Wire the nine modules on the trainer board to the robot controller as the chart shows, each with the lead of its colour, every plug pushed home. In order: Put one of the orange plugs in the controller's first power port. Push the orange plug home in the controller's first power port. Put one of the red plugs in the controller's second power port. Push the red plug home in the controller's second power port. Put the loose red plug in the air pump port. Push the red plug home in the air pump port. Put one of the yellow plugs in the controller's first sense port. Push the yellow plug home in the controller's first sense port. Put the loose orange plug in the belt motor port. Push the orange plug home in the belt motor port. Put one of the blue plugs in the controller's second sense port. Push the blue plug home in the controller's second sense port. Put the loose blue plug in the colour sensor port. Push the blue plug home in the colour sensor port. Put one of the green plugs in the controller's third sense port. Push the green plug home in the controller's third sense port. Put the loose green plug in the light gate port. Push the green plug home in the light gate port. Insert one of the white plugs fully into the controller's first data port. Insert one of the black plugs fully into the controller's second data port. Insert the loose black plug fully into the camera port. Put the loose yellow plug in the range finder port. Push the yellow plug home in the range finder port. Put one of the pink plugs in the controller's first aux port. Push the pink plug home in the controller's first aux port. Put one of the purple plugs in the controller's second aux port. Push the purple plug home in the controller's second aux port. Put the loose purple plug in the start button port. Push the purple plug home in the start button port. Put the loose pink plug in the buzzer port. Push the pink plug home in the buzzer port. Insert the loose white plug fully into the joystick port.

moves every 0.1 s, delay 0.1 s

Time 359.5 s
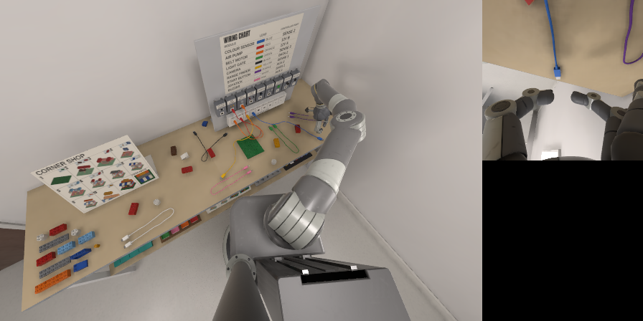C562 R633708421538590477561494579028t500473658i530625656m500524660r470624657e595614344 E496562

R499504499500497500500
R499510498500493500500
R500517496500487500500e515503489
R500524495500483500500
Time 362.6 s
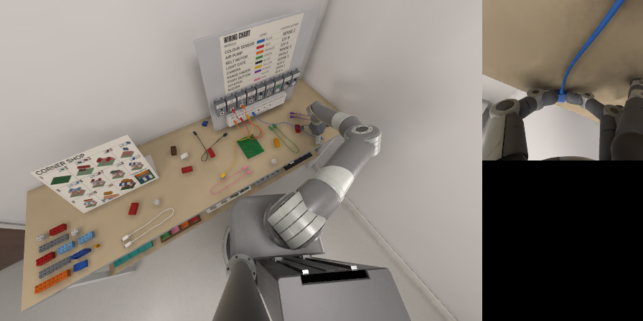C562 R635729418544590498522492597010t500480657i530620661m500514659r470612667e607619333 E496562

Rr500492505
Rr500492505
R499500499
R499497499
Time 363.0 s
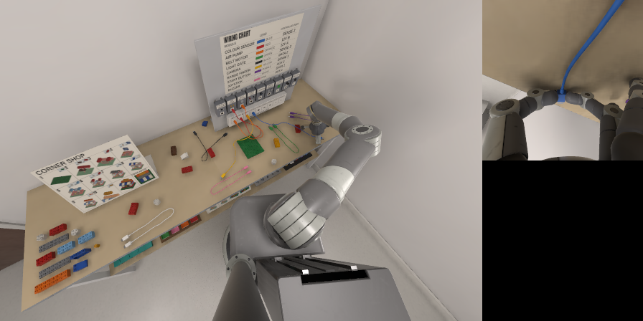C562 R635729418544590498522492597010t500481657i530620661m500514659r470602673e607619333 E496562

R500493499
R500489499i500492506r500499500
R500485500t500515491i500492505m500477486r500499500
R500483500t500512493i500492505m500482490r500497501
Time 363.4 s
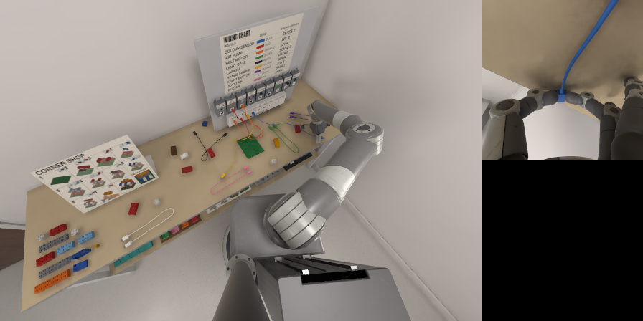C562 R635726417544590497522493597010t500481657i530613666m500514659r470599675e607617332 E496562

R500482500499500500500t500508496i500492505m500487494r500494502
R500485500t500507496i500492505m500489495r500495502
R500492500i500492504
hold
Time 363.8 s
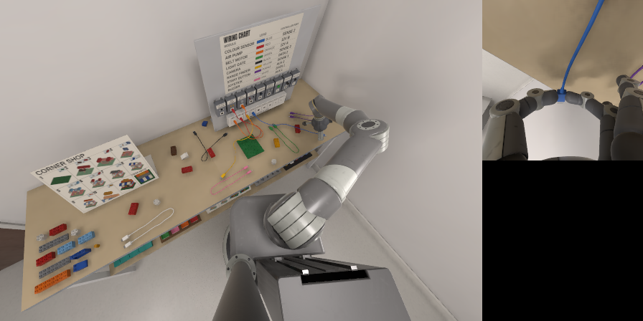C562 R635719417544590496522493597011t500480657i530603673m500514660r470594677e607611332 E496562

R500500500i500496502r500501500
Ri500496501
Ri500508495r500508496
Ri500516491r500516491
Ri500516491r500516491
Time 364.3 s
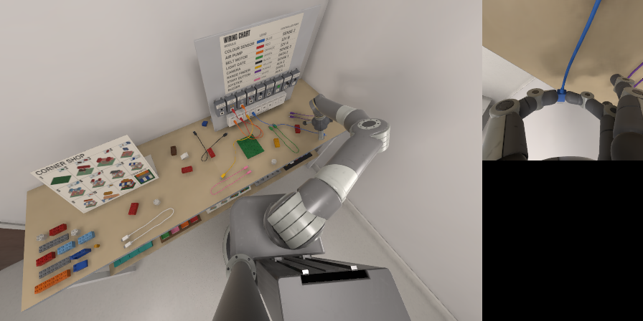C562 R635718417544590496522494597011t500480657i530597675m500514660r470595676e607611332 E496562

Ri500515490r500516490
Ri500515489r500515489
Ri500512491r500514489
Ri500508493r500510491
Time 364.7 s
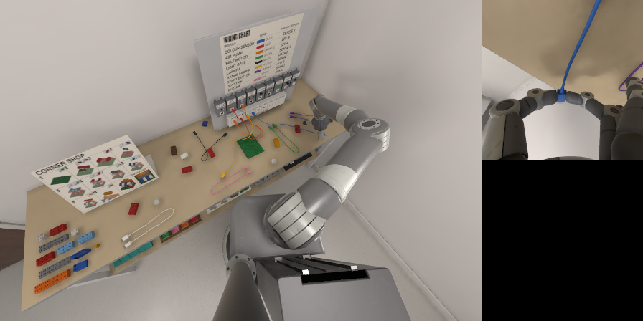C562 R635718417544590496522494597011t500480657i530619662m500514660r470616664e607611332 E496562

hold
hold
hold
R497494501500499500500e502499498
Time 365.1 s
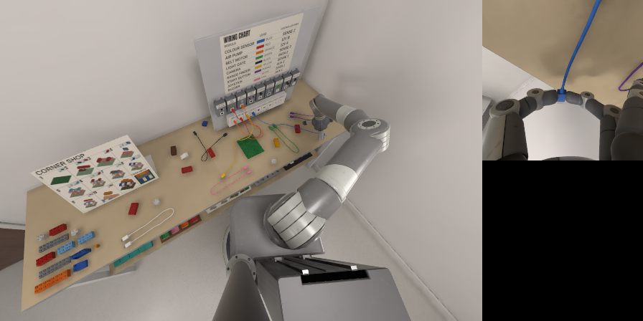C562 R635718417544590496522494597011t500480657i530624658m500514660r470625655e607611332 E496562

R494487504500497500500
R490477506500495500500
R486467509500493500500
R482457512500491500500e498472497
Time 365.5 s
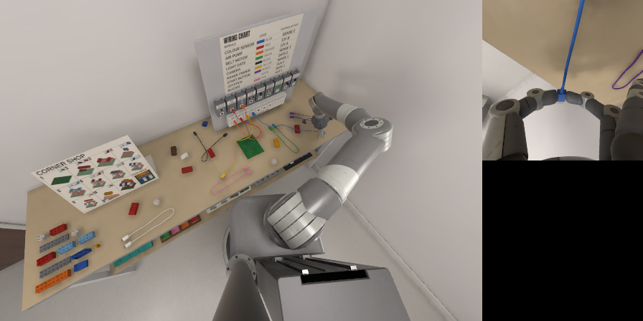C562 R632713419544590498517494598011t500480657i530624658m500514660r470626655e608608331 E496562

R480453514500490500500e497473497
R479451514500490500500
R478451513499490501500
R475454511499488501500
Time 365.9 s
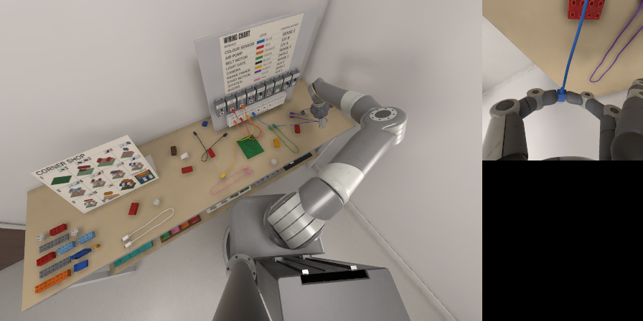C562 R624693425544590505502493600011t500480657i530624658m500514660r470626655e606595330 E496562

R472459507500486500500e497474492
R464466500500482500500e501475486
R457474492499478500500e504476482
R448483484499474500500e506478478
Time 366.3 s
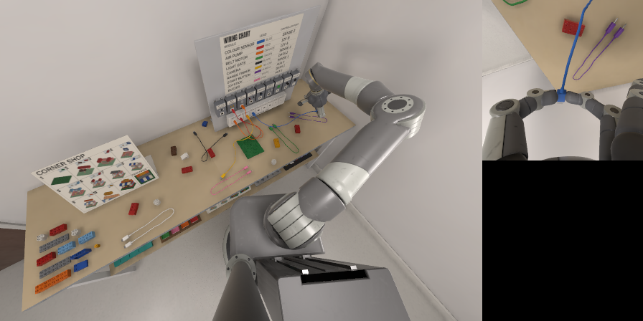C562 R610675428542590515480493598011t500480657i530624658m500514660r470626655e604582326 E496562

R442489478500472501500e507480476
R440492475499470501500e507483477
R439492475499470501500e506487481
R438493476499470501500e505490484
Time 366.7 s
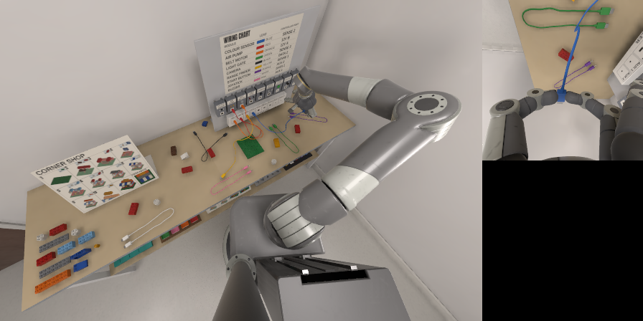C562 R585668419532590530441494580011t500480657i530624658m500514660r470626655e607573317 E496562

R439495478499470501500e503494489
R438498482499470501500e501499497
R437502487499471501500e498503506
R435506494499472501500e494507516
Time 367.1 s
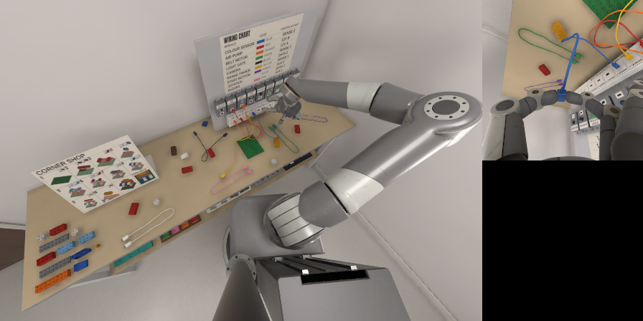C562 R558666410516590541411495545011t500480657i530624658m500514660r470626655e608569312 E496562

R434509499500473501500e491511523
R434511501500474501500e488514528
R435512502500474500500e484516531
R435512502500474500500e481517532
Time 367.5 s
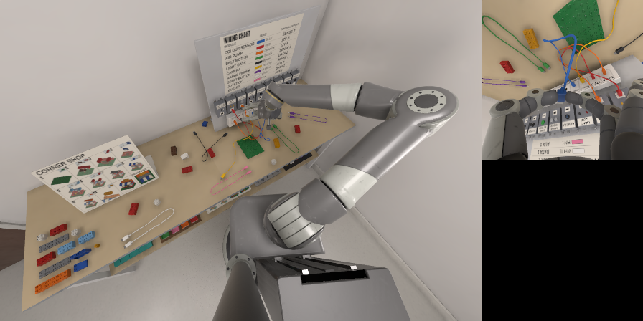C562 R529670408498590543400495505011t500480657i530624658m500514660r470626655e603573322 E496562

R435512502499474501500e479517532
R436512502499474501500e477518532
R439512504500475501500e475518530
R448513506501480501500e475519527
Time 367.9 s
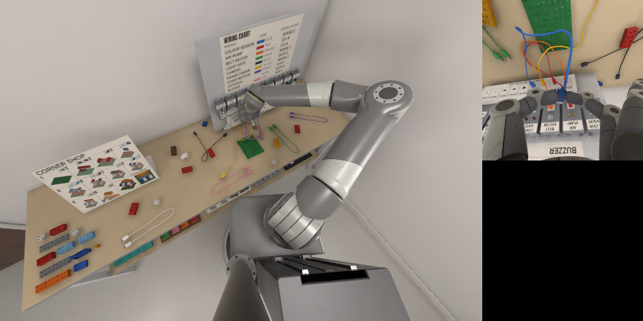C562 R499675409482591538406496466011t500480657i530624658m500514660r470626655e593580336 E496562

R458514509500485501500e477519523
R471515513500491501500e480518519
R481515515500495500500e484516515
R488514515
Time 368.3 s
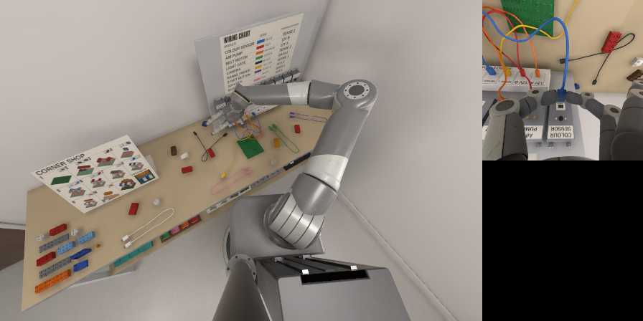C562 R480681412473591533417496444011t500480657i530624658m500514660r470626655e582588347 E496562

R492511513501500501500
R495508509
R497505506
hold
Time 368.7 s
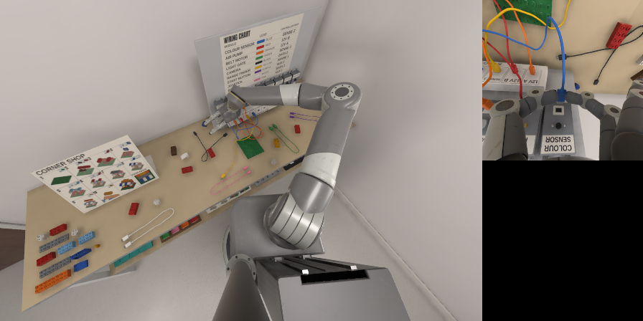C562 R476686418472591532418495443011t500480657i530624658m500514660r470626655e578593351 E496562

hold
R500500500
hold
R500500500
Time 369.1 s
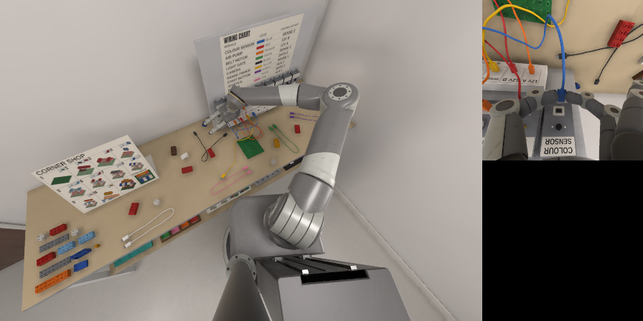C562 R475687419472590533418495443011t500480657i530624658m500514660r470626655e577593352 E496562

hold
R500498501500500499500
R498495504501500498500
R496494506501500498500
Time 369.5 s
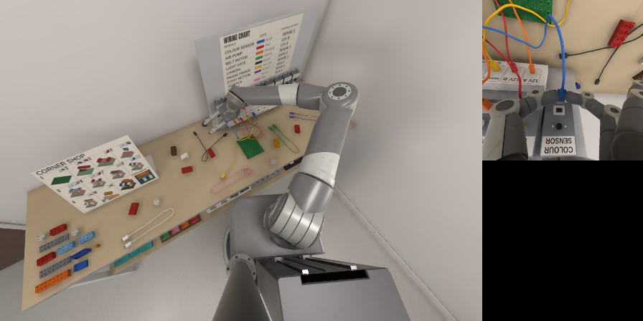C562 R475687419473591533418496443011t500480657i530624658m500514660r470626655e576593352 E496562

R496494506
R497496505
R498498504
hold
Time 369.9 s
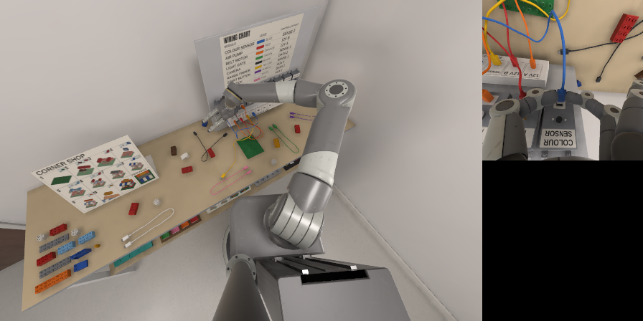C562 R474685422474591533418498443011t500480657i530624658m500514660r470626655e574591352 E496562

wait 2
R500499501
R499499502501500499500
R499499503
hold
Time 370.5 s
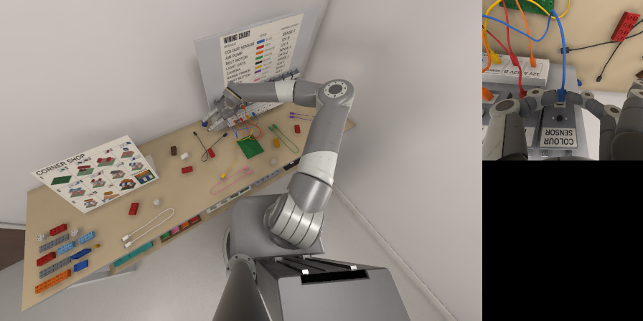C562 R473684422475591534418499443011t500480657i530624658m500514660r470626655e573591353 E496562

R499500501
R498500501
hold
R500500501
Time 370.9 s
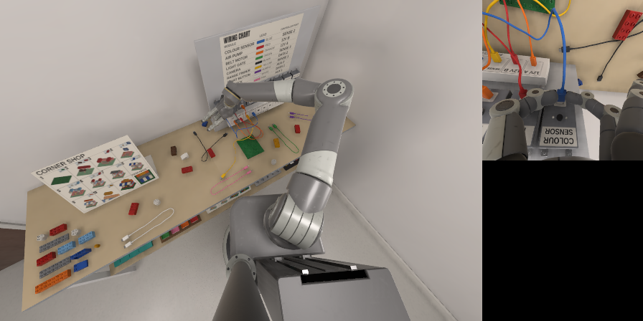C562 R473684423475591534418499443011t500480657i530624658m500514660r470626655e572591353 E496562

R499500502501500499500
R498500503501500497500
R498500503501500497500
R498501502e498504502
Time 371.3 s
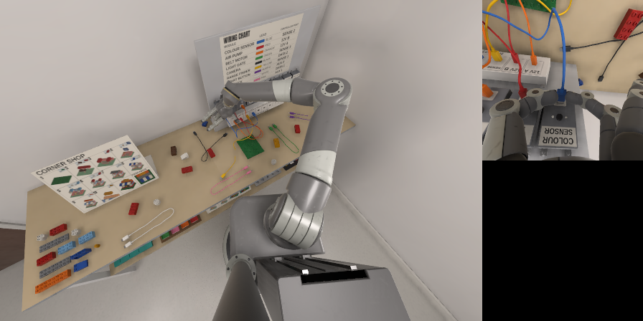C562 R472684424477591535418501443011t500480657i530624658m500514660r470626655e570590354 E496562

R499501502499500504500e505510501
R499501503497500507500e510511499
R498500503498500503500
R498500503501500498500
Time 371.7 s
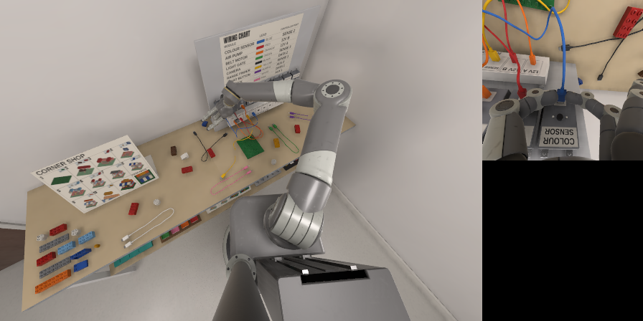C562 R472684424473590534418497443011t500480657i530624658m500514660r470626655e572593354 E496562

R497500503
hold
hold
hold
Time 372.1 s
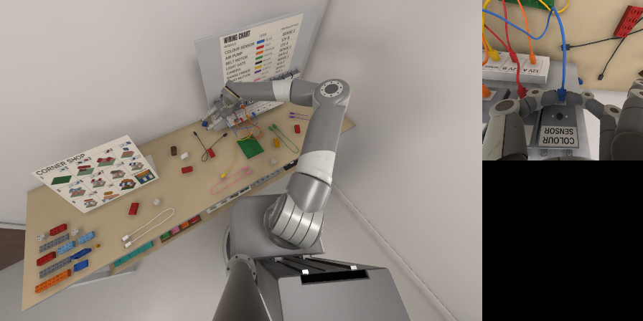C562 R472684425475591534418499443011t500480657i530624658m500514659r470626655e570592354 E496562

R499500502t500506497m500492496r500500501
Rt500502499i500501499m500497499
R500500501t500499500i500501500m500501500r500499500
Rt500498500m500502500r500501498
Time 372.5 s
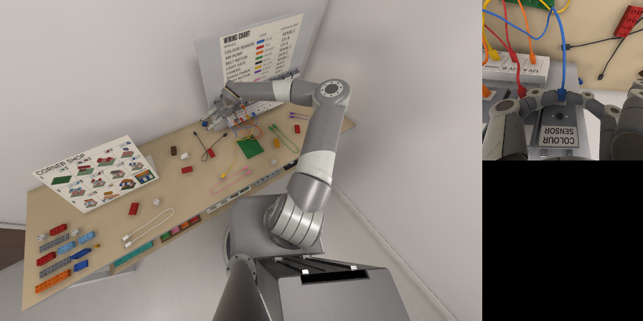C562 R472684425475591534418499443012t500480657i530624658m500515660r470627655e571592354 E496562

R501500499504500503500t500496500m500503500
R503501497508500507500t500495500i500499501m500504500r500503497e524509492
R505501494511500510500i500501500m500505500r500503497
R505502493514500512500t500499500r500504496e533512486
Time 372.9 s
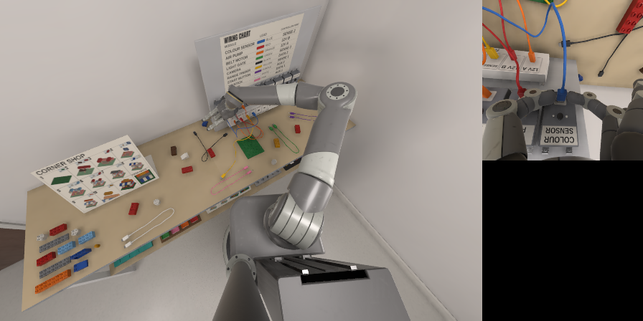C562 R473684424469586542418498443020t500476657i530624658m500519660r470623659e575593352 E496562

R504504491515500513500t500501501
R503505491514500513500t500501501r500504496
R503506492513500512500
R502504495510500509500i500502498r500503497
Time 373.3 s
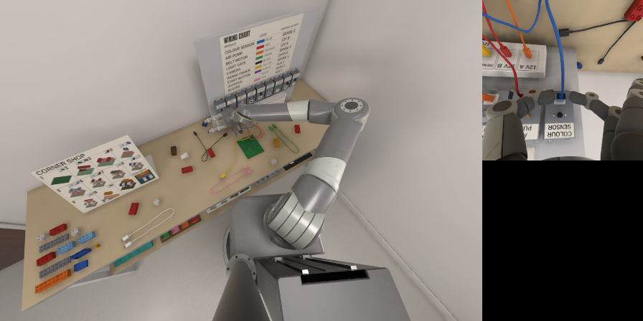C562 R474686421455568558418494443023t500476658i530623659m500521660r470623658e589603346 E496562

hold
R500501499
hold
hold
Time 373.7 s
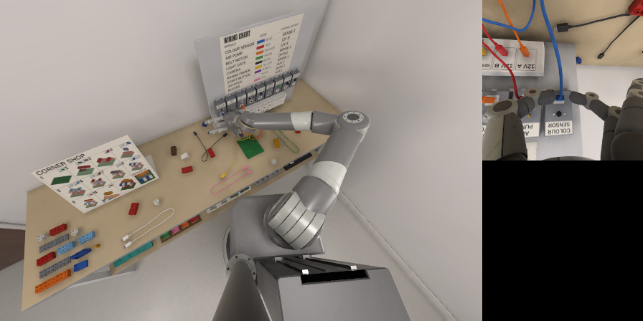C562 R474686420451562562419494442023t500476658i530623659m500522660r470623659e596614343 E496562

Ri500503497
Rt500505500i500502498m500495500r500502498
hold
Rt500505500m500495500
Rt500504500m500496500
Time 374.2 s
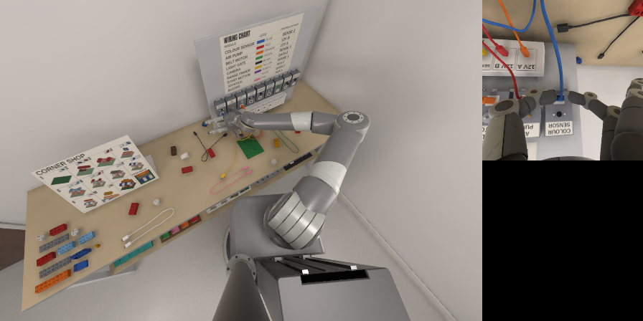C562 R474686420451562562419494442016t500479658i530622659m500518660r470622659e596614343 E496562

Rt500503500
Rt500499499
Rt500503497i500500499m500493496r500500499
Rt500500499i500503497m500499500r500503497
